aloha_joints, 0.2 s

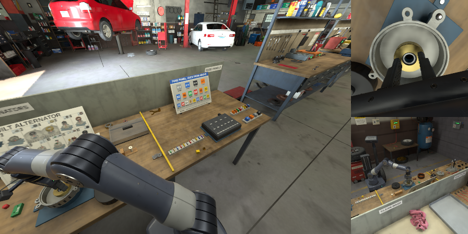R joints -49 54 49 0 77 89, 453 454 78, 0 0 -100, 64 77 0, 34. Torso joints 413. Base. Camera 15 112 650, 67 -39 -63, -50 -87 0
[-0.856, 0.945, 0.848, -0.001, 1.347, 1.556, 0.31, 0.413, 0.000, 0.000, 0.000]

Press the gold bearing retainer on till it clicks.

[-0.856, 0.944, 0.842, -0.001, 1.357, 1.556, 0.31, 0.413, 0.000, 0.000, 0.000]
